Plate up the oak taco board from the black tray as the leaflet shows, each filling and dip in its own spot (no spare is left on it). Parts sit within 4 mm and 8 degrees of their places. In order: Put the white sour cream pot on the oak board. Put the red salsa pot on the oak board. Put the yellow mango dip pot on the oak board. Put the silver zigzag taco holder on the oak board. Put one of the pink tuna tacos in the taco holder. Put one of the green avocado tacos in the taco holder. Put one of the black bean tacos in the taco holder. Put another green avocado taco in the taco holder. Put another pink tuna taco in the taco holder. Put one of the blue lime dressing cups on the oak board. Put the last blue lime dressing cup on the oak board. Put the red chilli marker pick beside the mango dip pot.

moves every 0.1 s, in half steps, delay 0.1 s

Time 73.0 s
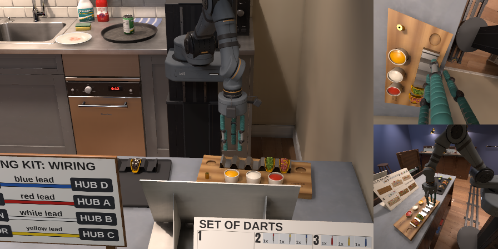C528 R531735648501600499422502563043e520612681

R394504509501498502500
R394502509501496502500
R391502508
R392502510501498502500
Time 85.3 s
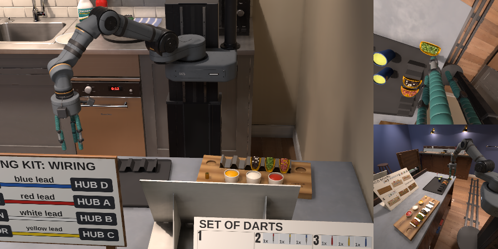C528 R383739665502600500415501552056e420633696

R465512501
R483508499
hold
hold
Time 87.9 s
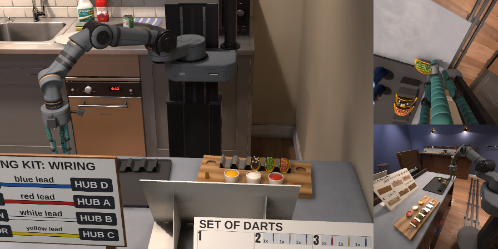C528 R374749666500600500414500551037e414644696

R502462499
R512438500
R528426499
R559432495
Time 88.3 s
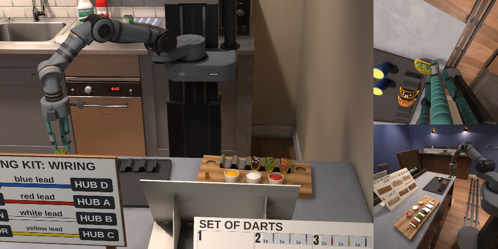C528 R376739665500600499414500551037e416638697

R587450491502502499500
R603472491502504499500
R611488491
R611496491
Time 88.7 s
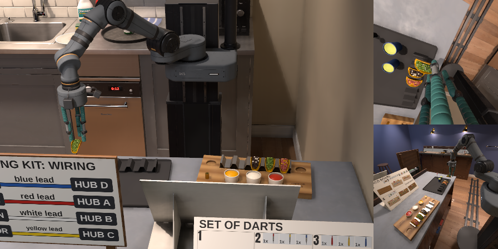C528 R395730663499600499415500553037e428623697

R611498491502502499500
R611500491
R611500488502502499500
R611498488
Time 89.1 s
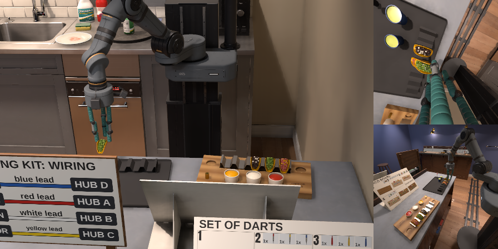C528 R419730661499600499416500554037e444614694

R609498489501502497500
R611498491501504497500
R611498491
R609498489502502499500
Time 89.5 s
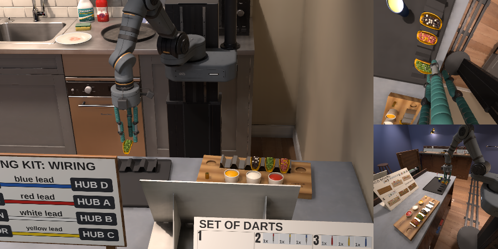C528 R443729658500600500417500556037e459609691

R609498489
R609498489
R611500491502502499500
R609500489
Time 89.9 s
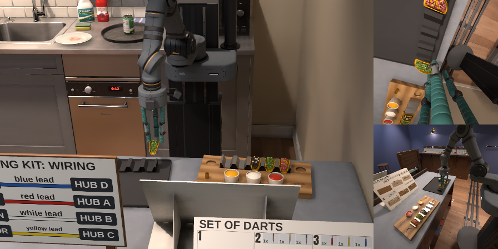C528 R467729656500600500417500556037e475607688

R609498489500502500500
R609498489
R611498491499502498500
R611498491501502497500
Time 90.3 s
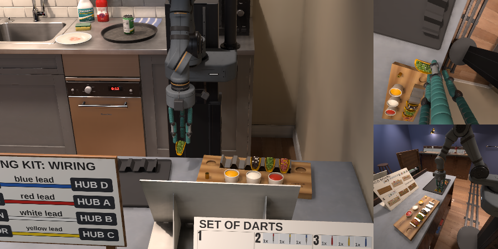C528 R491729653499600500418499558037e492606687

R609498489502502499500
R608498487
R611498488499502498500
R611500491499502498500
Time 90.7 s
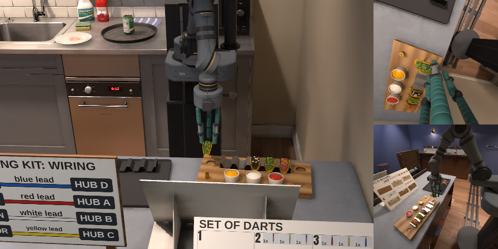C528 R515728650499600501419499559037e508607685

R608504490
R596514491500502500500
R580524491
R552528493
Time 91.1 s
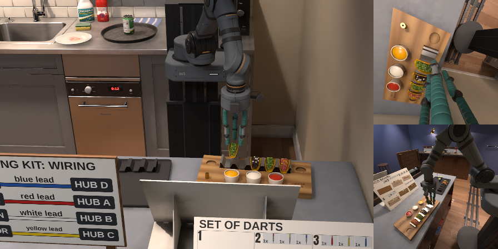C528 R537730648499600502420498561037e523611684

R526526495
R506516498
hold
hold
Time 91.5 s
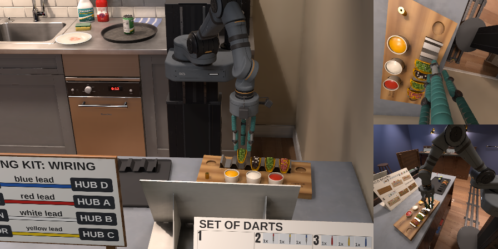C528 R543735647499600501420499560037e529615681

hold
R500512500499500498500
R500522500
R498526501499500498500
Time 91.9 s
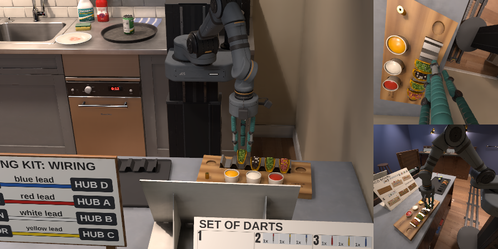C528 R543737647500600501420500560037e529615681

R498524501
R500522500
R500518500
R500510500
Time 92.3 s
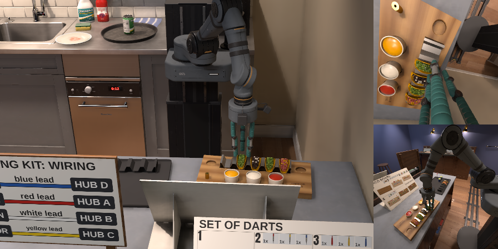C528 R542742648501600500420500560037e530618678

hold
hold
R500502500500500500510
R500502500500500500506
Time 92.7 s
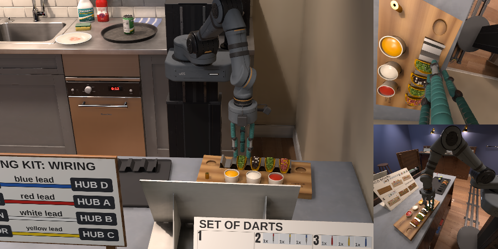C528 R542742647501600500420501560037e530619677

hold
hold
hold
hold
R502490506
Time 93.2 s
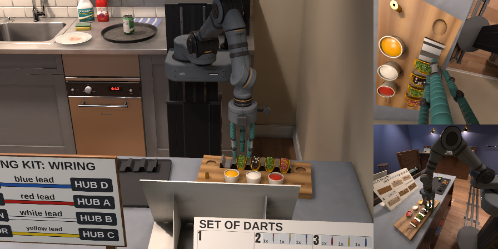C528 R542743648501600500420501560043e530619677

R499480513
R487468513
R469464508
R437474505
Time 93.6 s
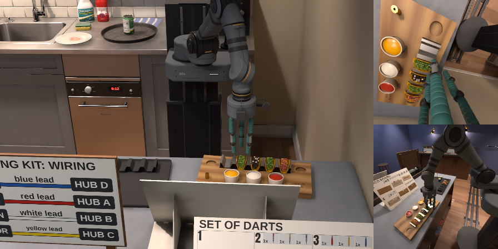C528 R541737650501600500420501560043e529615680

R406490506500498500500
R393498507
R390500506
R393502507501500502500
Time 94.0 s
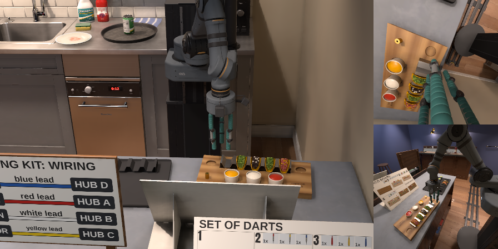C528 R521735651501600499420501560043e516611682

R393504507
R393504507501498502500
R393502507
R393502507
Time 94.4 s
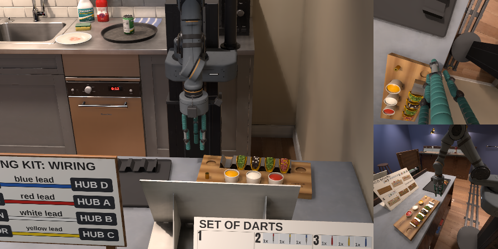C528 R497736653501600500419501559043e499610681

R393502507
R393502507501498502500
R393502507
R393502507
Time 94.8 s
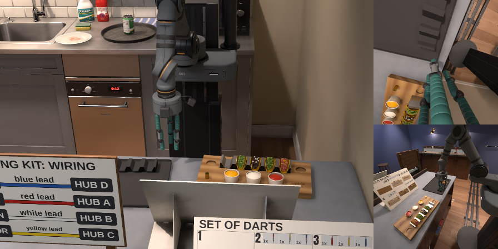C528 R474736655501600500418500558043e482610682

R390502506498500501500
R392502505
R393502507498498501500
R393502507
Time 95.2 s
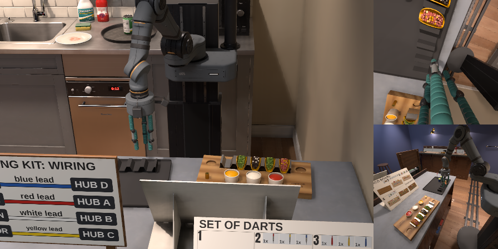C528 R450737656501600500418501557043e465612685

R394502506
R403506505501500502500
R418508505
R443512503
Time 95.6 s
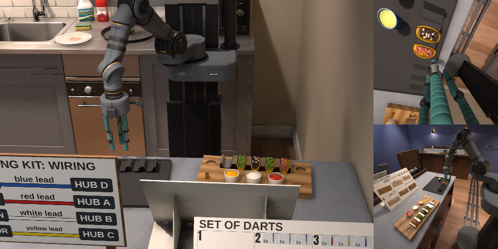C528 R428737658501600500418500557043e450616687

R463512502498498501500
R484508501
hold
hold
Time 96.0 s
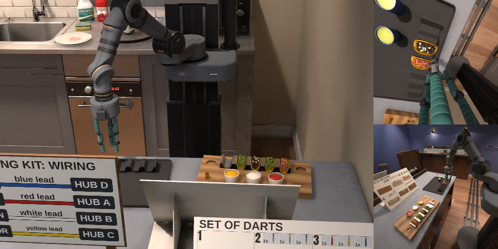C528 R421740659501600500417501556043e444619688

hold
hold
hold
R499512498
R501522497
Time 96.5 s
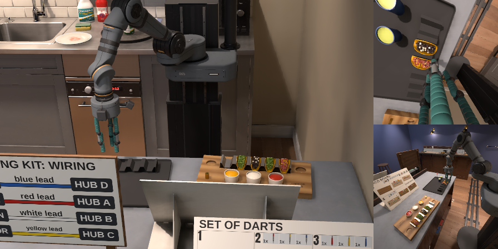C528 R422739659500600500417501556043e444619688

R500526493
R500524488
R499516487
R500506486
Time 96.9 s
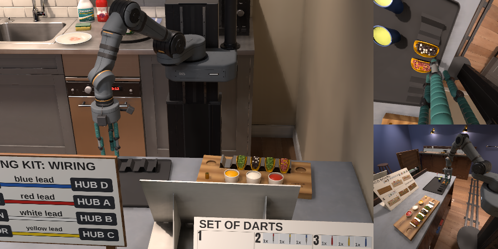C528 R421745657501600500417500556043e442623685

hold
R501500497
hold
R500500500501500502492
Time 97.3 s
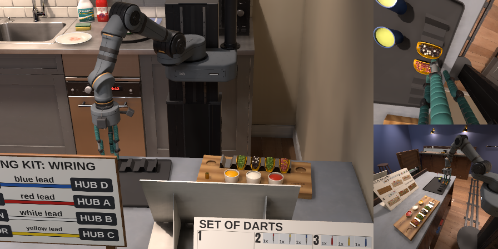C528 R421745655500600500417500556043e443624684

hold
hold
hold
hold
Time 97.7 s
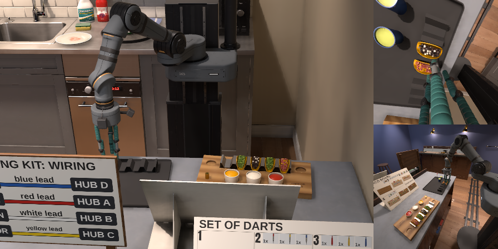C528 R421745655500600500417500556038e443624684

hold
R500500500500500500497
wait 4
R500484500
R504466500
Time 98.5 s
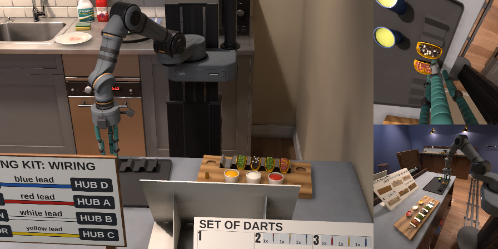C528 R421745655500600500417500556037e443624684

R526454500
R551452498500502500500
R578462495
R597476495500502500500
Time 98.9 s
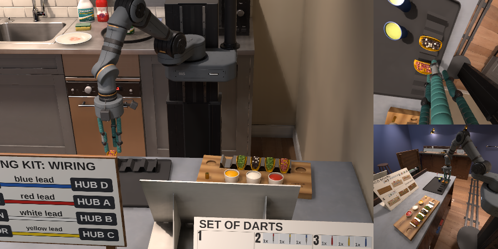C528 R427737655500600500418500557037e449617687

R605490497502502499500
R605496497502502499500
R605498497502504499500
R605496497
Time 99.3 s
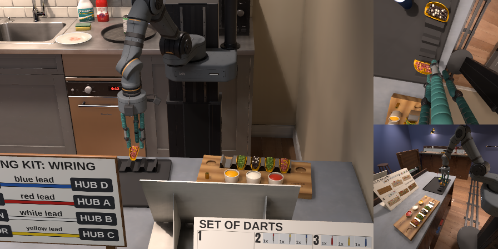C528 R449733654499600500418499558037e464612686

R605496497
R605498497502502499500
R606498494e563494495
R606498494500502500500
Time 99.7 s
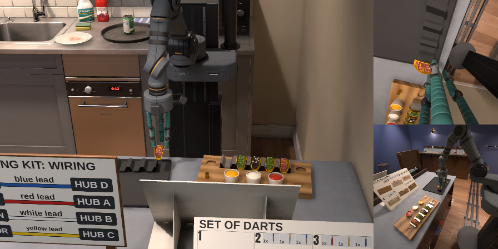C528 R472733653499600500420499560037e480609684

R603498498
R606496498501504497500
R607496496
R604496495500502500500
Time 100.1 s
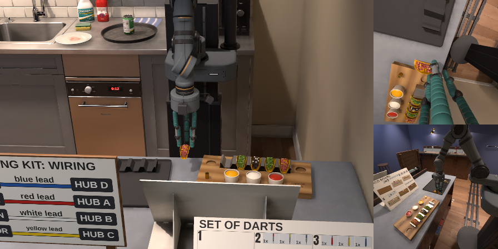C528 R495732652499600501421499561037e495608683

R604498495500502500500
R604500495
R595506496501502497500
R579510497
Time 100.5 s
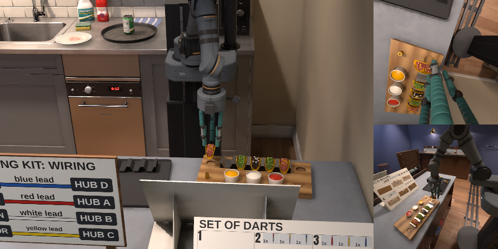C528 R517732651499600501422499562037e511609683

R554514499
R531516499
R512510500
R502504499
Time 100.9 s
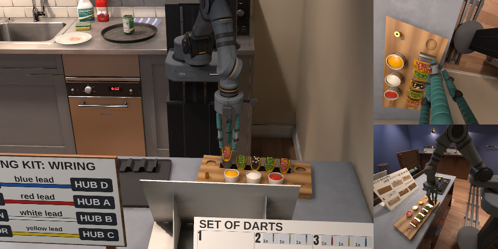C528 R530734650499600501422499563037e520612682

hold
R500500500500502500500
hold
hold
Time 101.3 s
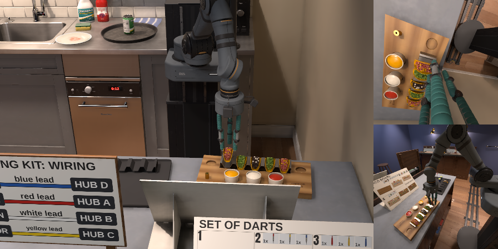C528 R531735650500600501423499563037e520612681

R498510501497500499500
R498520501497502499500
R498524501
R500524500
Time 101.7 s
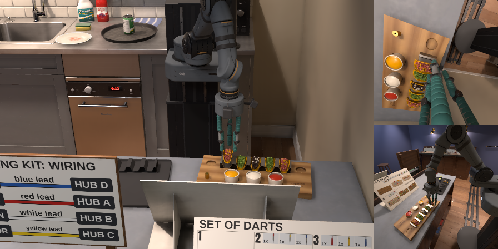C528 R530737650500600500423500564037e521613680

R500522500
R500518500
R500510500
hold
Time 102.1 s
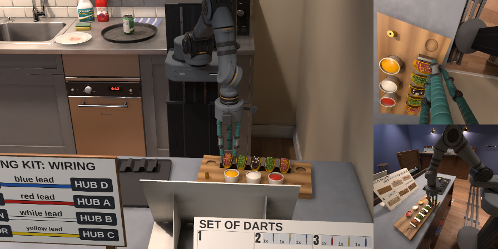C528 R530742650500600500423500564037e522616677

hold
R500500500500500500506
hold
hold
